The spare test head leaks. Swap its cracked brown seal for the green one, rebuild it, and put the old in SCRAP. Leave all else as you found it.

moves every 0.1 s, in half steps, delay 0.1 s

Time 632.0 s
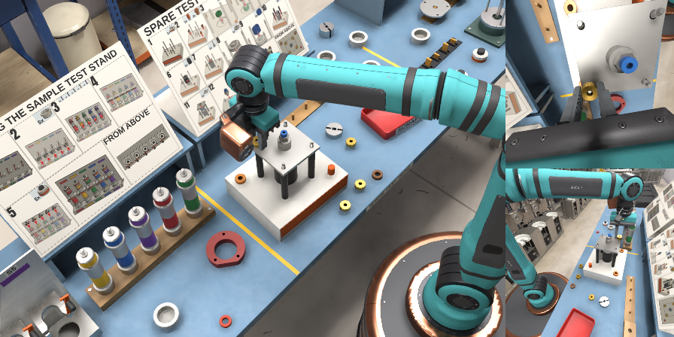C553 R484754460500600500566500425024

R503498500499642502500
R502498501499642502500
R502498500500640502500
R502498500500642502500
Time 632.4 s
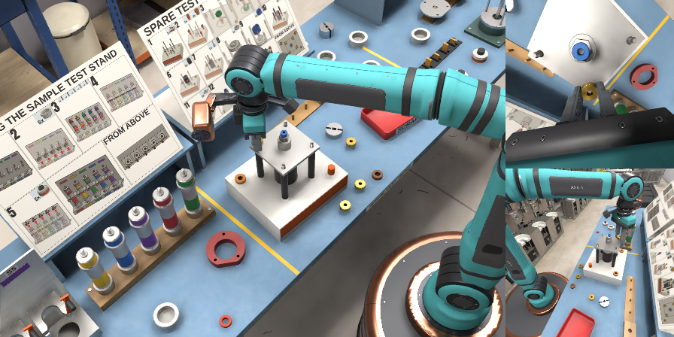C553 R484754460500600500493500400024

R502498500500642502500
R502498499500642500500
R502498499500642500500
R501498499500642500500
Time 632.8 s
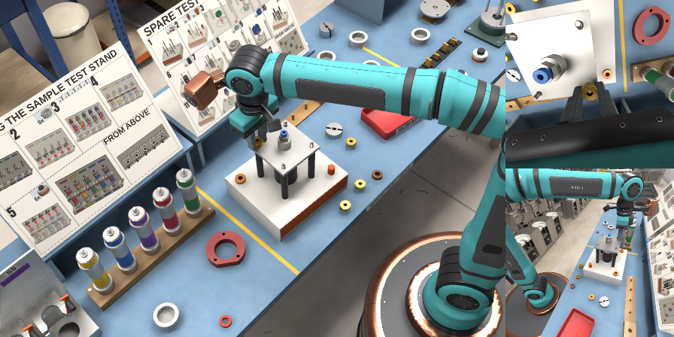C553 R484754460500600500424500435024

R503498499500642500500
R503498499499640502500
R502498500500634502500
R502498500500604502500
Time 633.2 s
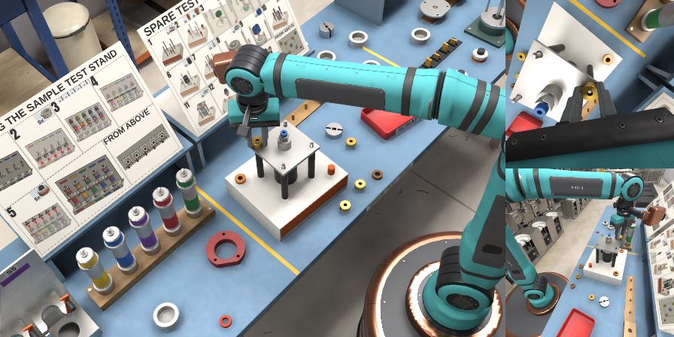C553 R484754460500600500400500509024

R502498500500566500500
R502498499502534499500
hold
hold
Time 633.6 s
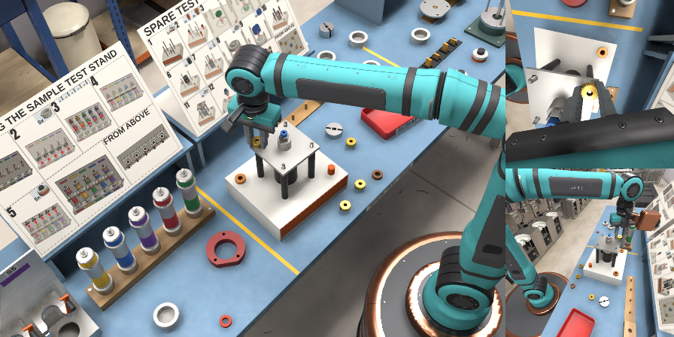C553 R484754460500600500410500543024

hold
hold
R502498499500504500515
R502498499500504500514
hold
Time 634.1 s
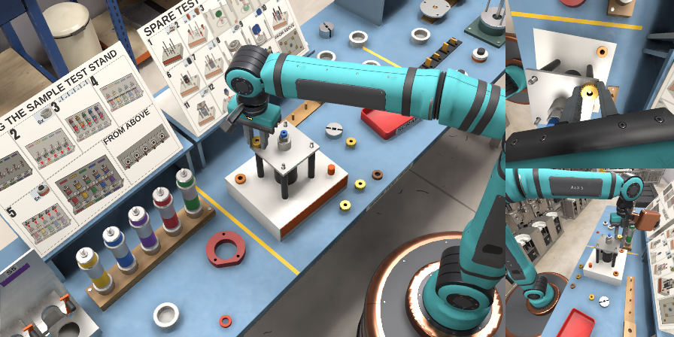C553 R484754460500600500410500544037

hold
hold
hold
R502476499500492500500
R504450500500480500500
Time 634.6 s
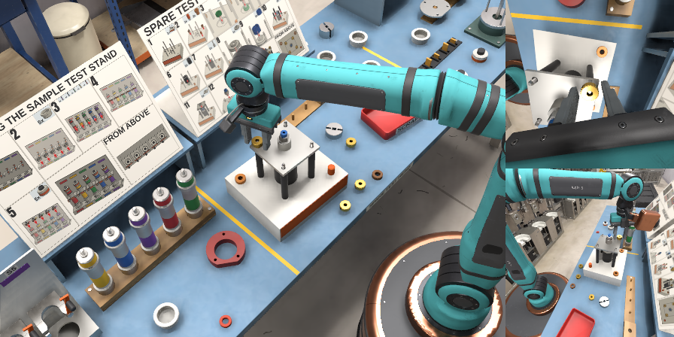C553 R484754460500600500411500546038

R513416500500450500500
R524396500500418500500
R540402498500388500500
R553424498500370500500
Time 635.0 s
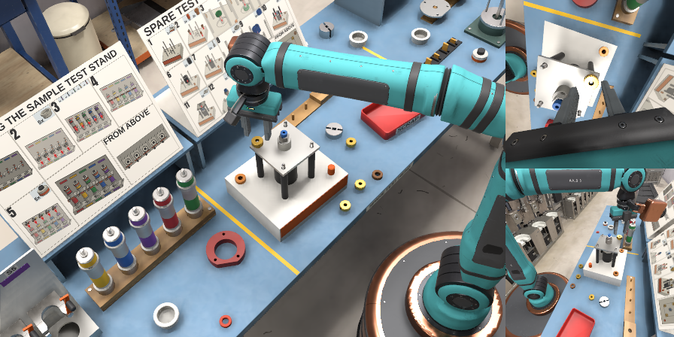C553 R486744460500600500403500525038

R564456498500362500500
R573484497500360500500
R581508497499360502500
R584526497499360502500
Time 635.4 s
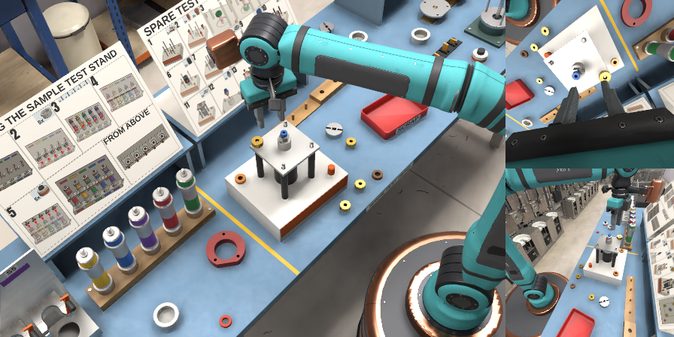C553 R495735459500600501412500453038

R588538497500360500500
R588548496499362498500
R589552497499364498500
R588554497499364498500
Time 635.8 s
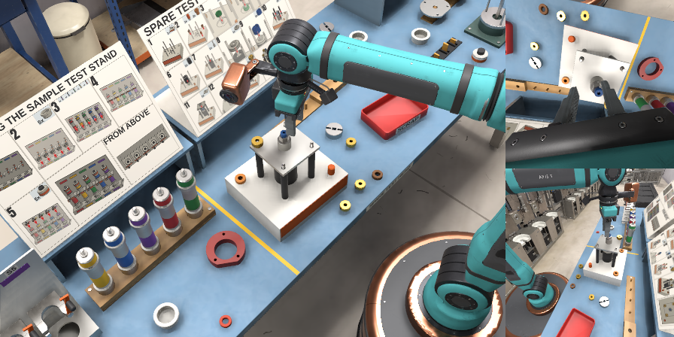C553 R508740459500600501471500404038

R590554498500364500500
R589554496500364500500
R586558498500366500500
R585562497500366500500
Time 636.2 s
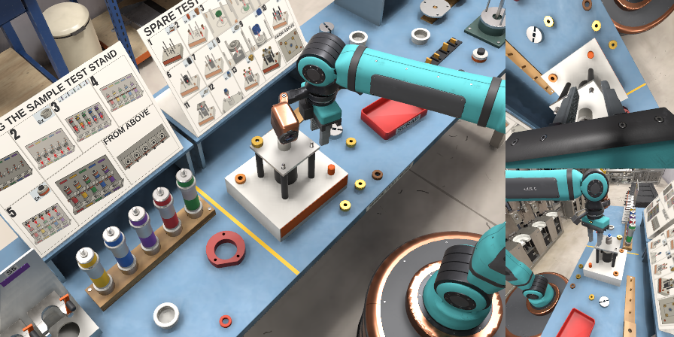C553 R522749459499600500545501411038

R582570497500366497500
R580578495500366497500
R574592497501366497500
R569606497501364497500
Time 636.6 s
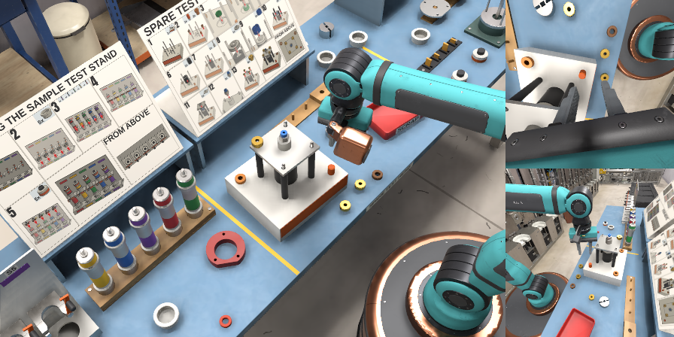C553 R536761458499600500594501466038

R559620499500370500500
R546630497500382500500
R531622499500404498500
R519602497503430499500
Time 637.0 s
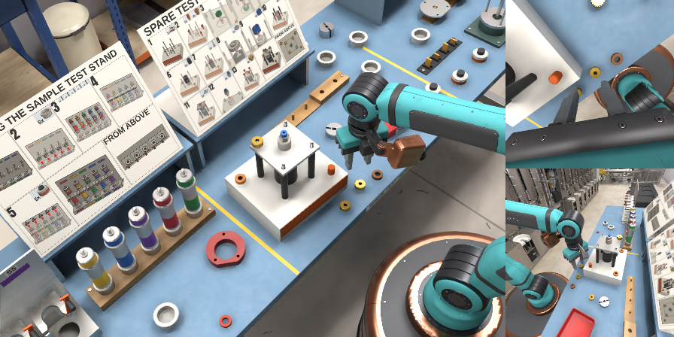C553 R545779458499600499593501537038

R510568499503456499500
R506536499
R503514500501490498500
hold
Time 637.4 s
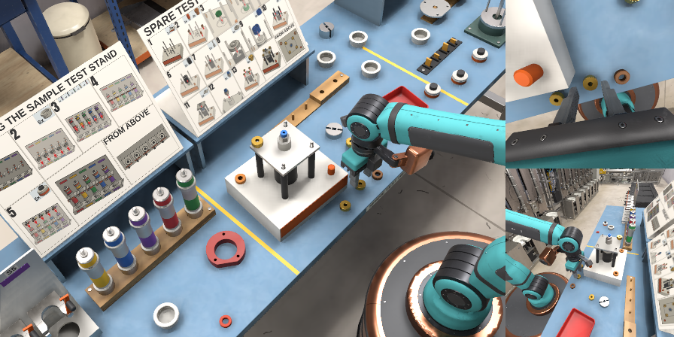C553 R547793458499600500576501565038

hold
hold
R501514498
R501528498
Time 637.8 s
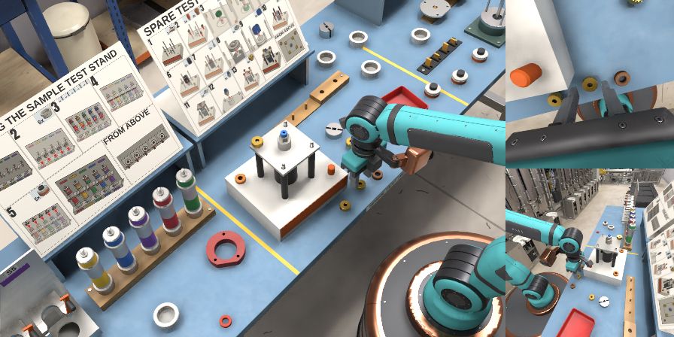C553 R548794458500600500575500566038

R503536500
R502534501
R502522501
hold
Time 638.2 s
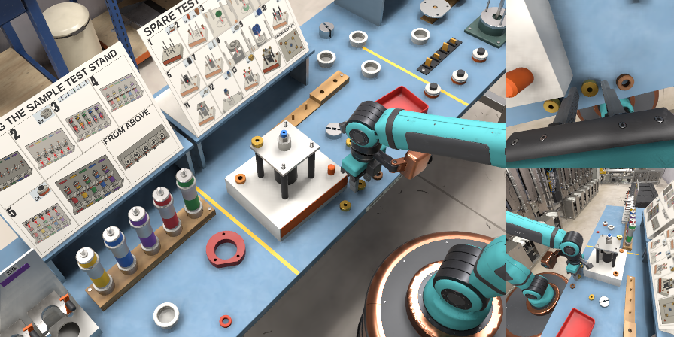C553 R548799458500600500575500566038

hold
R501500498499500502462
hold
R501498498
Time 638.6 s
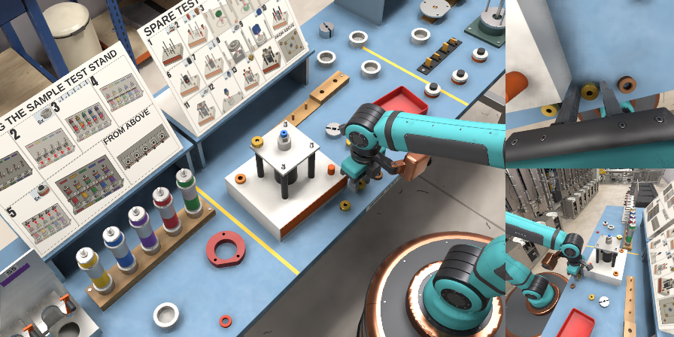C553 R548800458500600500575500566024

hold
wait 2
R501476499
R501450499
R501410499
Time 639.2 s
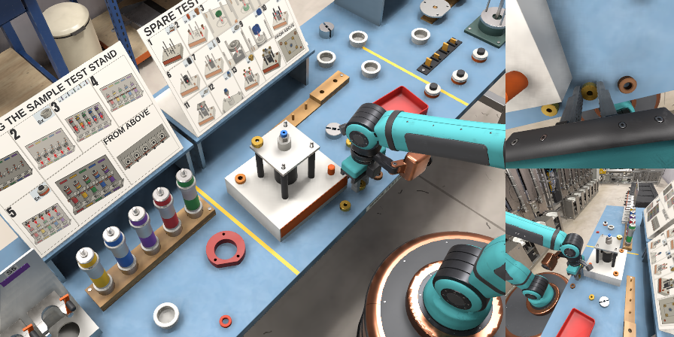C553 R548800458500600500575501566024

R499382499
R490362499500498500500
R479356500500496500500
R460360500500492500500
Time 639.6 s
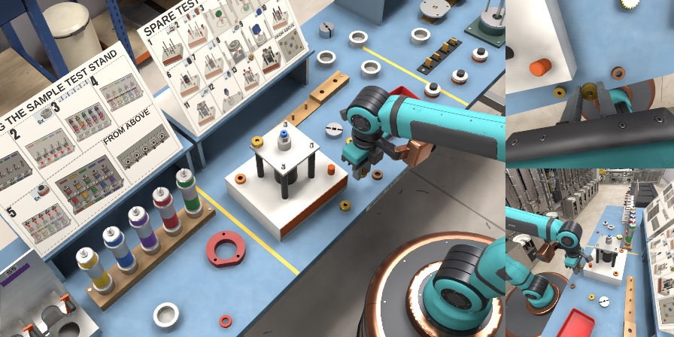C553 R547783458500600500575501566024

R442368499500488500500
R419380497500484500500
R404390498500482500500
R391402497500480500500
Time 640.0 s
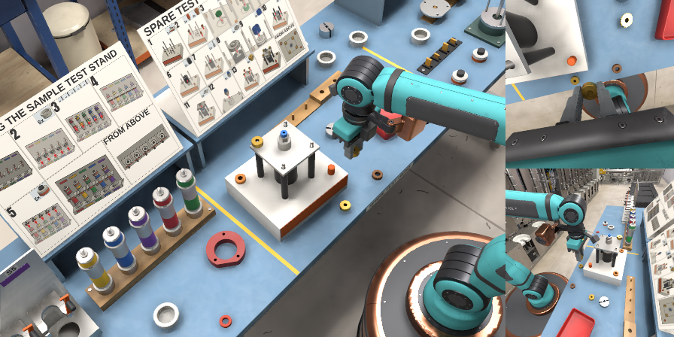C553 R539762458500600500571500570024

R388410497500480500500
R402426496499482501500
R425444498498486501500
R455466497
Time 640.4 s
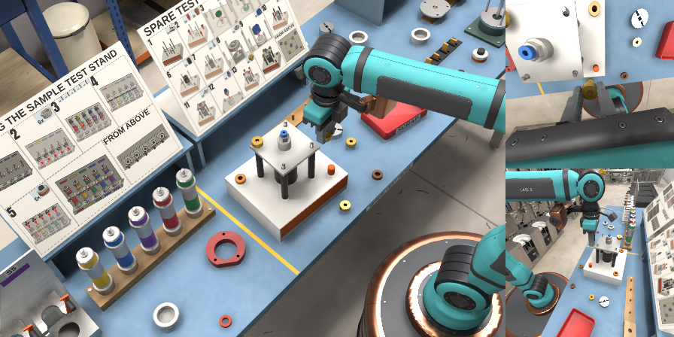C553 R522747458501600500564499577024

R479482498
R494492499501498502500
hold
hold
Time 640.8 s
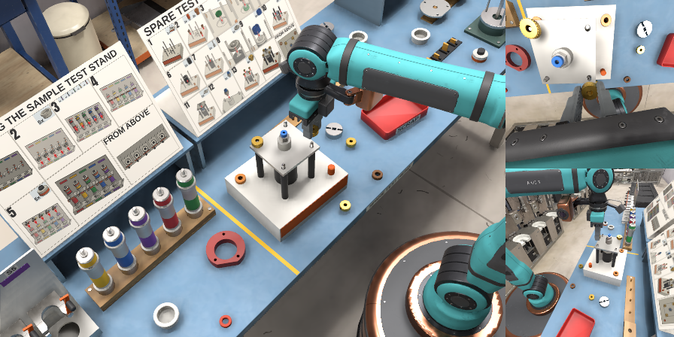C553 R516743458500600500561500580024

R502514499
R500530497
R500540497
R502536499
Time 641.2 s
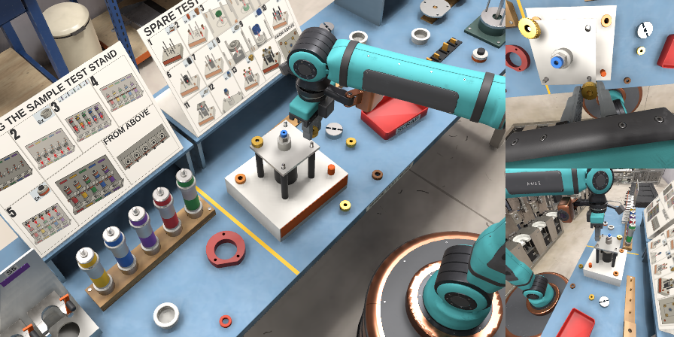C553 R516745458500600500560500580024

R502528499
R502522499
R502520499
R502518499
